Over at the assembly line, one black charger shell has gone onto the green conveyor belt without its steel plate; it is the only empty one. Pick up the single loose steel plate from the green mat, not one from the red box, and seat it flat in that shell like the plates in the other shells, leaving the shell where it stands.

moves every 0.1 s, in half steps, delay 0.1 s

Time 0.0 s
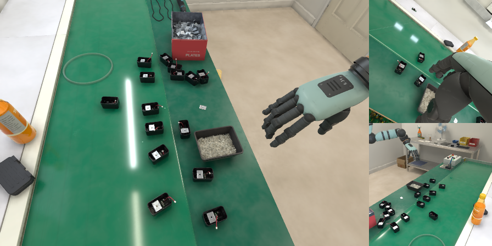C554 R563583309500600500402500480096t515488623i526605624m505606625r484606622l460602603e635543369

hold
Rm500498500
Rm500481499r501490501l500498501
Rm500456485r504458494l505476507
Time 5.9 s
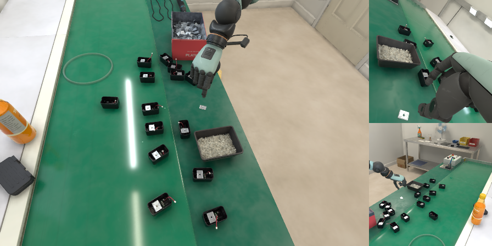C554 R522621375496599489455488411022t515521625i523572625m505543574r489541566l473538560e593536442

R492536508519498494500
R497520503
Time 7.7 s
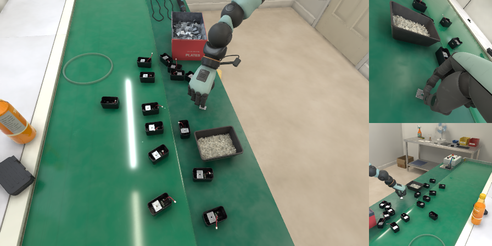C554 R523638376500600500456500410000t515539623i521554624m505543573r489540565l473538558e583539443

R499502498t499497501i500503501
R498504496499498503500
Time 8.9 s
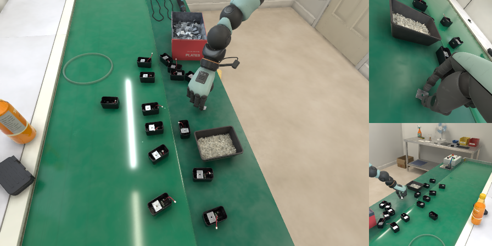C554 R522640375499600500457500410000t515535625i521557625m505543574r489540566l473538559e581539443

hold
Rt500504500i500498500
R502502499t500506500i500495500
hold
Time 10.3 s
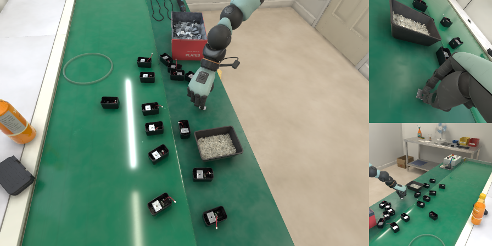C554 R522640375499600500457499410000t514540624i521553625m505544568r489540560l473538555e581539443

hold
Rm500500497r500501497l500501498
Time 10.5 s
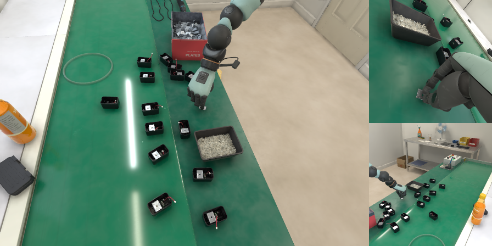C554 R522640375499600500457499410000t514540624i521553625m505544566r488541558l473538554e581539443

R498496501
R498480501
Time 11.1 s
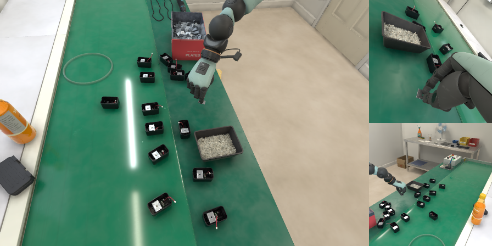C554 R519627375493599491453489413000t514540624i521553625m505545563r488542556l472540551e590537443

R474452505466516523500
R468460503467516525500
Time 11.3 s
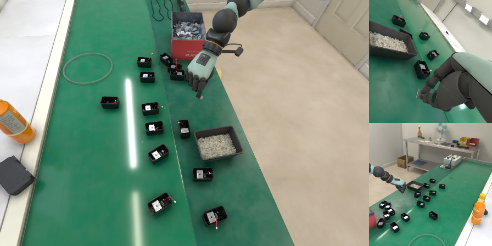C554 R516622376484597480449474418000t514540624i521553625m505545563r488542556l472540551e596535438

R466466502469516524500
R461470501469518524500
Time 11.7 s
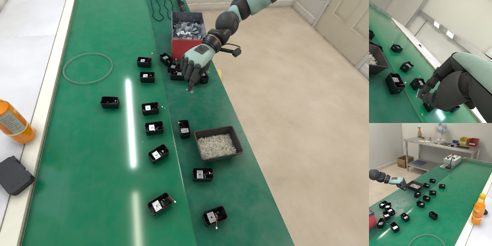C554 R507614375462584461447446435000t514540624i521553625m505545563r488542556l472540551e595536423

R431474501462528527500
R436480503468524522500
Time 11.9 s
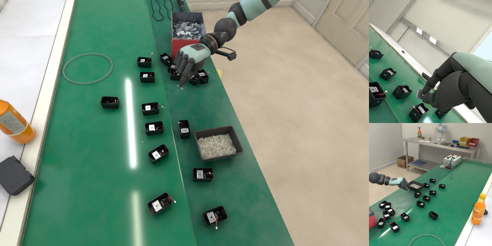C554 R499611375449573454447432450000t514540624i521553625m505545563r488542556l472540551e589538424

R444486502478520514500
R454492498483516507500
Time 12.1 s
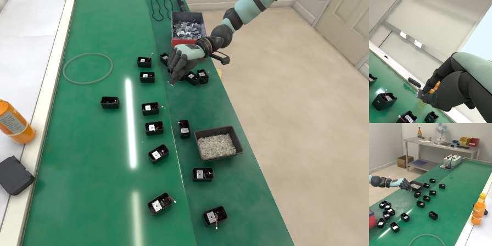C554 R492609375442566452447425460000t514540624i521553625m505545563r488542556l472540551e585539430

R459492500485514506500
R455492502487516505500
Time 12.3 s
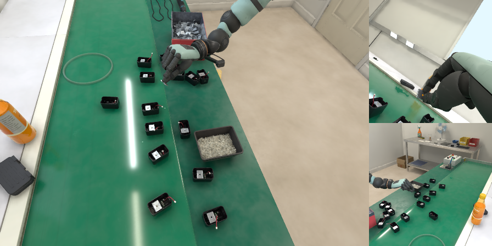C554 R487608375438562451447421467000t514540624i521553625m505545563r488542556l472540551e582540434

R454494500488516503500
R452494499488516498500
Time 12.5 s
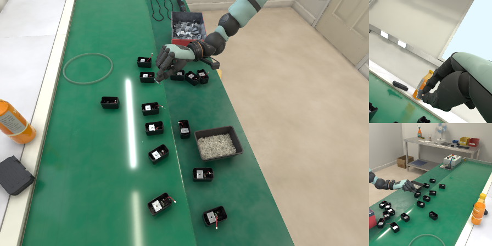C554 R482607375435559452447419474000t514540624i521553625m505545563r488542556l472540551e577541438

R445494499491516495500
R444496500491516493500
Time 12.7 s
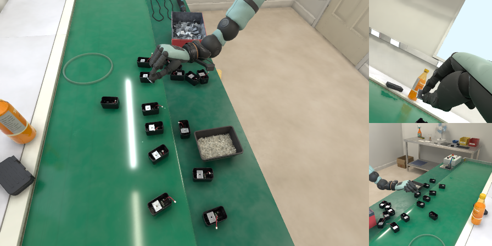C554 R476607375433558453444419480000t514540624i521553625m505545563r488542556l472540551e572542438

R435498501493520488500
R414502497493526475500
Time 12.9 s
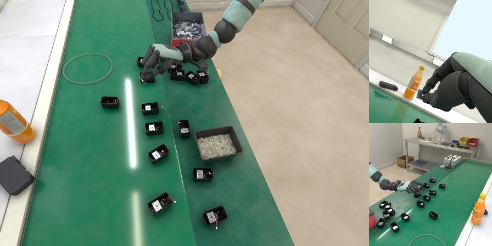C554 R469606375432559456440421487000t514540624i521553625m505545563r488542556l472540551e568542436

R403506496497528462500
R407508496501528456500
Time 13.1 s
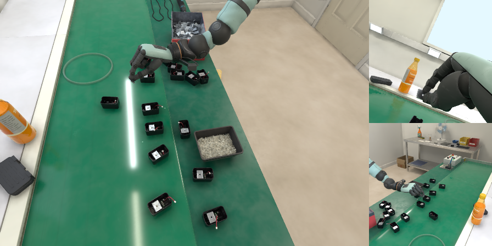C554 R459607374437567462428430496000t514540624i521553625m505545563r488542556l472540551e564543432

R423514498506524454500
R433516496508522453500
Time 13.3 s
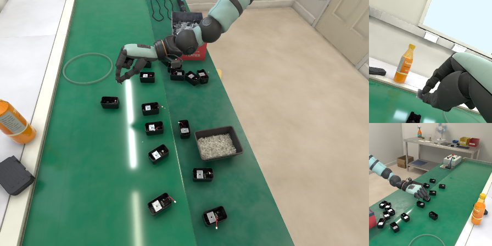C554 R450609374446578468417444502000t514540624i521553625m505545563r488542556l472540551e559543429

R442520496512520451500
R451526497515520452500
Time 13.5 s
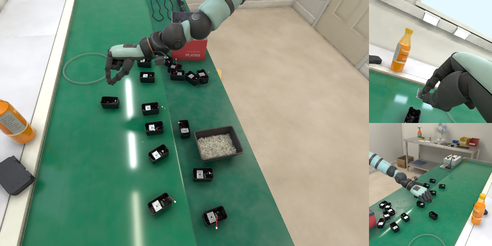C554 R444612374459588475409460507000t514540624i521553625m505545563r488542556l472540551e553543424

R457530497515518454500
R464534496514516457500
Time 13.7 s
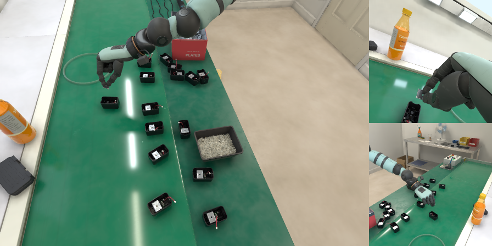C554 R440616374474595482404475512000t514540624i521553625m505545563r488542556l472540551e545541419

R473536498513512464500
R487536499508508477500
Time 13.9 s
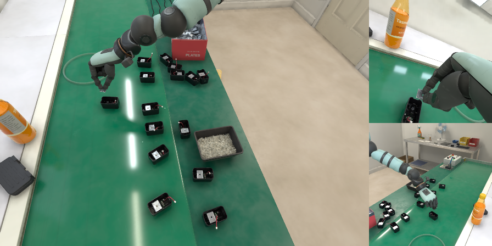C554 R437620374486598487402488516000t514540624i521553625m505545563r488542556l472540551e537539413

R494530501505504487500
R499516503
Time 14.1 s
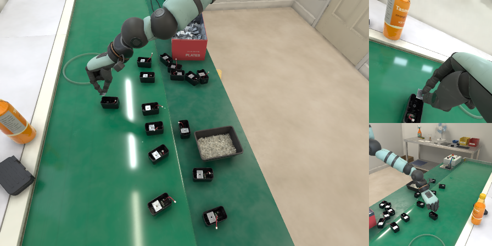C554 R437624374492599489402493517000t514540624i521553625m505545563r488542556l472540551e532537411

hold
hold
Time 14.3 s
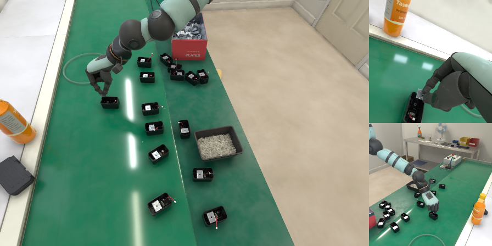C554 R436624374492599490402494517000t514540624i521553625m505545563r488542556l472540551e532537410

hold
R501506497
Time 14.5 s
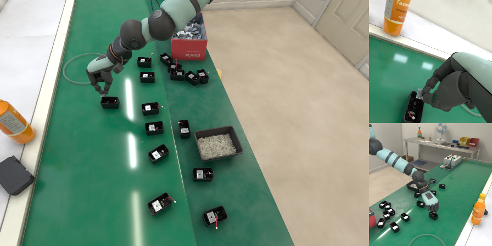C554 R436624374492599490402494517000t514540624i521553625m505545563r488542556l472540551e532537410

R503514497
R503520497
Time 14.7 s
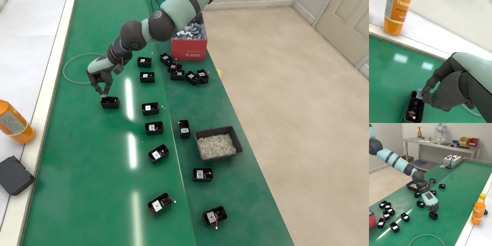C554 R437625374492599490402494517000t514540624i521553625m505545563r488542556l472540551e531537410

R501524497
R502522499
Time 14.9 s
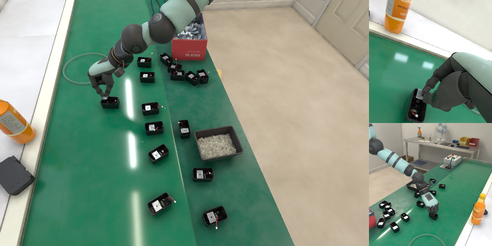C554 R437628374492599490402494517000t514540624i521553625m505545563r488542556l472540551e530536409

R502518499
R500514500500502500500
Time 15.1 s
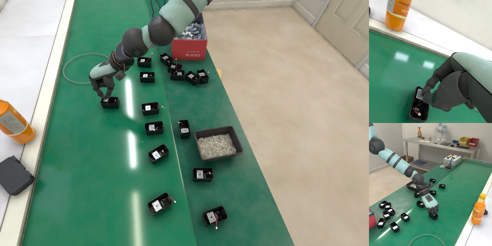C554 R437630374492599490402494517000t514540624i521553625m505545563r488542556l472540551e529536408

R497508499
R500504500
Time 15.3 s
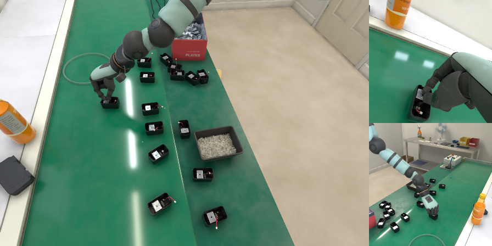C554 R437631374492599490402494518000t514540624i521553625m505545563r488542556l472540551e527535407

hold
hold
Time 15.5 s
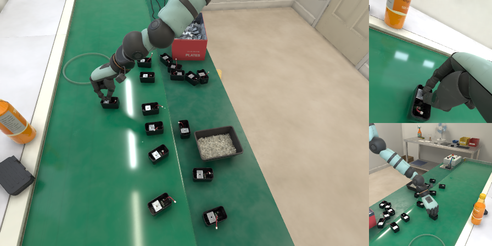C554 R437631374492599490402494518000t514540624i521553625m505545563r488542556l472540551e527535407

hold
R500502500
R498504501
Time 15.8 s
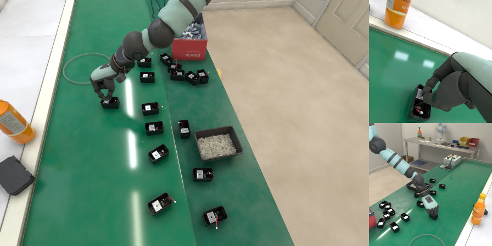C554 R437632374492599490402494518000t514540624i521553625m505545563r488542556l472540551e527535407

R498504501
hold
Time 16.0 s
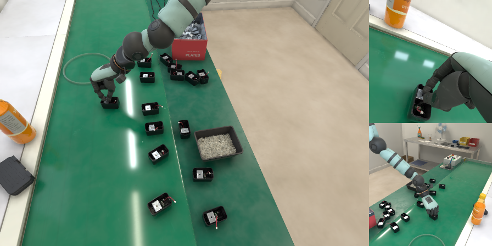C554 R437632374492599490402494518000t514540624i521553625m505545563r488542556l472540551e527534406

R503502501
R502502504
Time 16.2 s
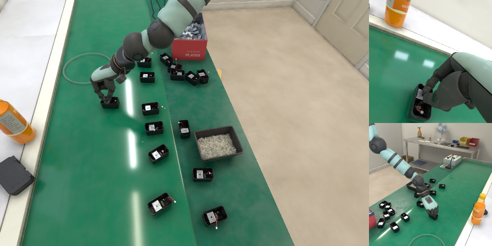C554 R437632374492599490402494518000t514540624i521553625m505545563r488542556l472540551e527534406

hold
R501500502
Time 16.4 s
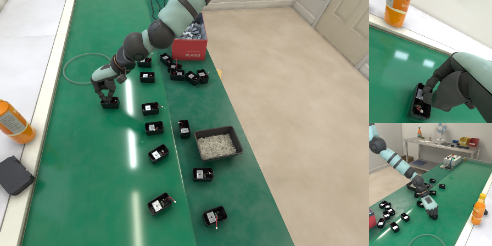C554 R437632374492599490402494518000t514540624i521553625m505545563r488542556l472540551e527535407

hold
hold
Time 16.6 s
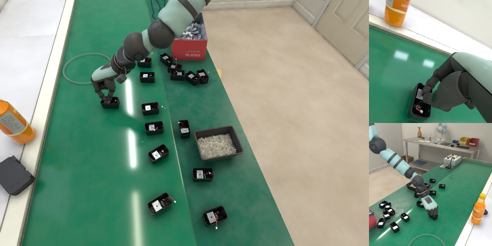C554 R437632374492599490402494518000t514540624i521553625m505545563r488542556l472540551e527535407

R500502500
R500504500
hold
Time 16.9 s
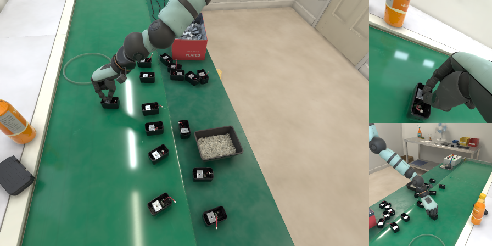C554 R437633374492599490402494518000t514540624i521553625m505545563r488542556l472540551e527535407

hold
hold
Rt501509497i499492497m500500503r500500502l500500502
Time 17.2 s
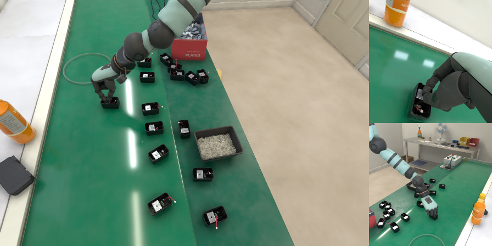C554 R437633374492599490402494518000t514540624i521553625m505545563r488542556l472540551e527535407

Rt501502499i500498499m500499506r500498506l501498505
Rt501498500i500502500m500499511r500499507l501497506
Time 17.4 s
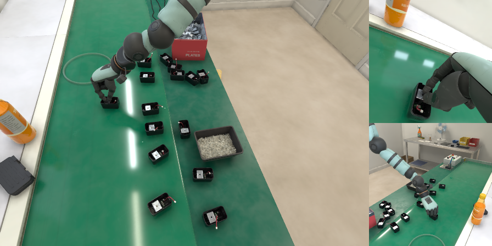C554 R437633374492599490402494518000t514540624i521553626m505544565r488542558l473539553e527535407

Rt501497500i500503500l501498506
Rt501496500r500499505l500500505
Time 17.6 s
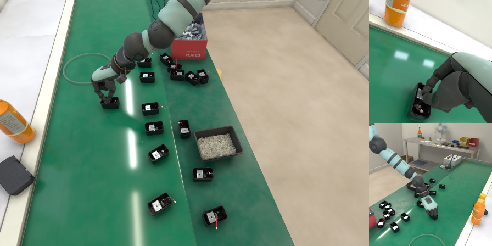C554 R437633374492599490402494518000t515540624i521554625m505543572r489541562l473537557e527535407

hold
R502496499t500496501
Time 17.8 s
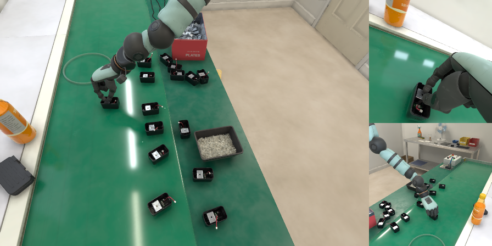C554 R437633374492599490402494518000t515539624i521556625m505544574r489540565l473537559e527535407

R503490501
R501482502
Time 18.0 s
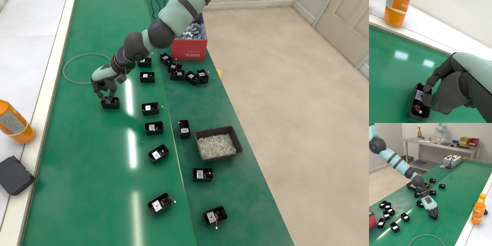C554 R437632374492599490402494518000t515536624i521556626m505544574r489540566l473538560e528535407

R500474504t500498500i500502500
R501468508i500503500
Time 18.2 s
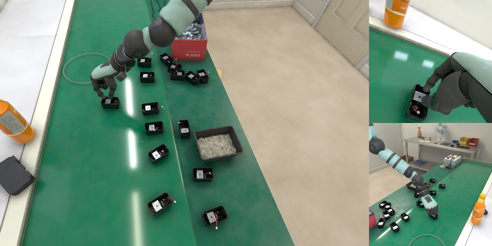C554 R437629375492599490402494518000t515535625i521556625m505544574r489540566l473538560e530536409

R503468512
R501480508
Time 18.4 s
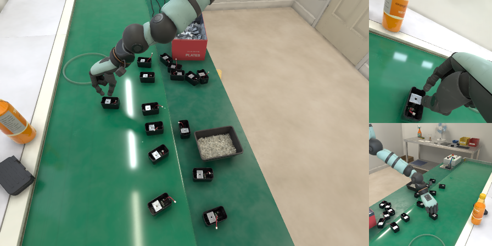C554 R438625376492599490402494518002t515534625i521558625m505544574r489540566l473538560e533538411

hold
hold
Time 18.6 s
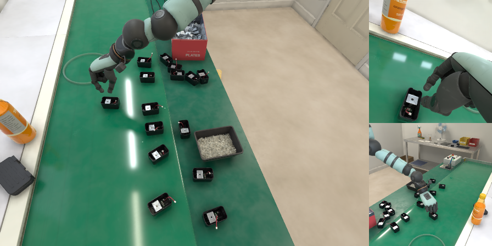C554 R438624376492599490402494518002t515534624i521559626m505544574r489540566l473538560e534538412

hold
R503484501499492507500t500497500i500503500
R505466502497486514500t500493500i501507500
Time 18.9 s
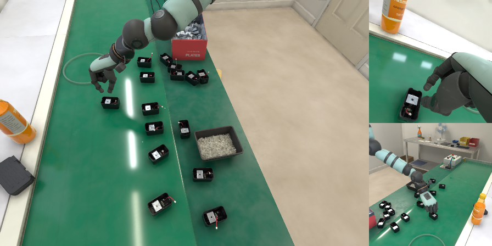C554 R438624376491599490402493517002t515534624i521559626m505544574r489540566l473538560e535539413

R517460508495482524500t500490500i501510500
R521458508492480536500t500489500i501511500
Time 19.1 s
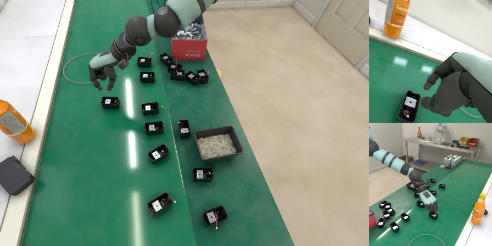C554 R438619377485598488402487512009t515530625i522563625m505544574r489540566l473538560e542541417

R530462513490482543500t500489500i501511500
R534464514490484548500t500489500i501511500
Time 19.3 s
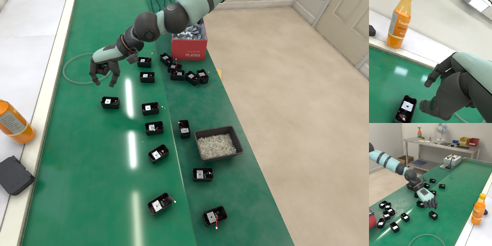C554 R441615378472595483404472505019t515523625i523570625m505544574r489540566l473538560e550542423

R537468515491486550500t500489500i501510500
R540472518491488550500
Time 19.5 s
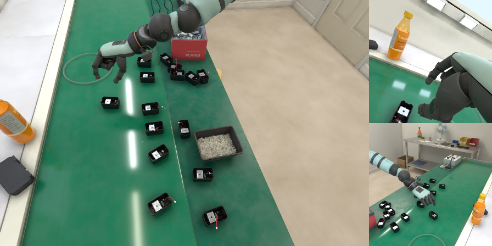C554 R444610379457587478410456501029t515516625i523577626m505544574r489540566l473538560e557543427

R542476517490490548500
R542482517492492543500
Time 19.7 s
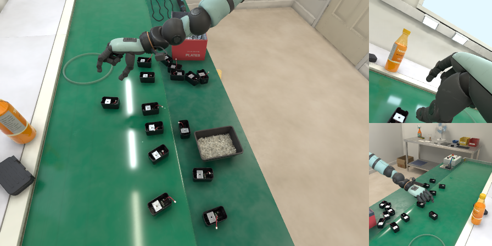C554 R447607381442577474420440499036t515511625i524581626m505544574r489540566l473538560e562543430

R537486515494494533500
R526490511497496523500
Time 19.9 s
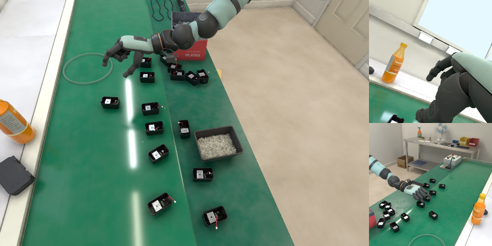C554 R452604383432567470430429498037t515511625i524582626m505544574r489540566l473538560e564543432

R516496506499498513500
hold
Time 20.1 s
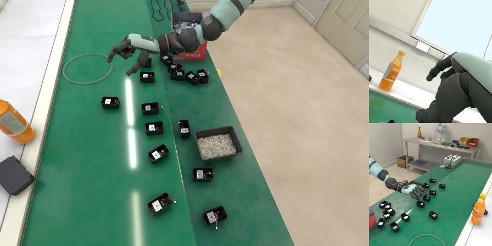C554 R454603384428562469435424498037t515511625i524582625m505544574r489540566l473538560e565543432

hold
hold
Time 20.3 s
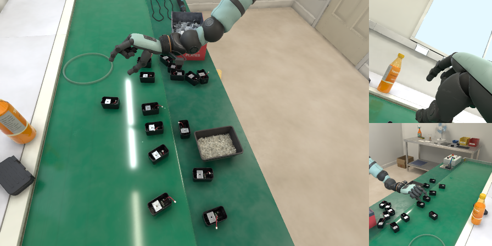C554 R454603384427561469436423498037t515511625i524582625m505544574r489540566l473538560e564543432

hold
hold
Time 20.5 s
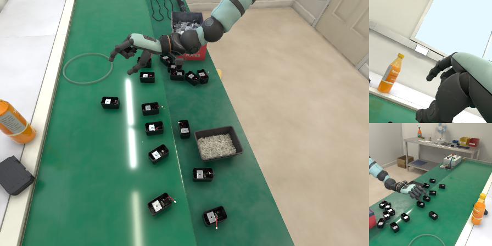C554 R454603384427561469436423498037t515511625i524582625m505544574r489540566l473538560e564543432

hold
hold
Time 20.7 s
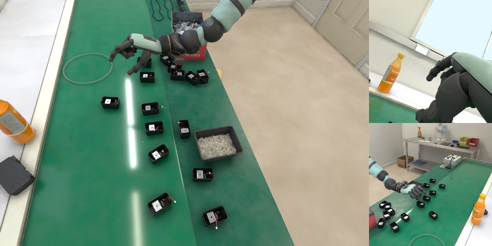C554 R454603384428561469436423498037t515511625i524582625m505544574r489540566l473538560e564543432

hold
hold
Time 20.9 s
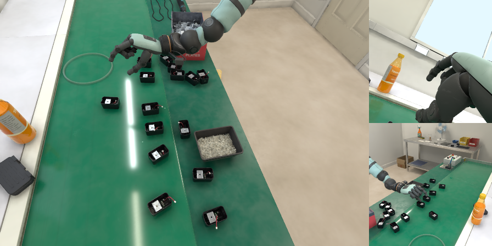C554 R454603384428561469436423498037t515511625i524582625m505544574r489540566l473538560e564543432

hold
hold
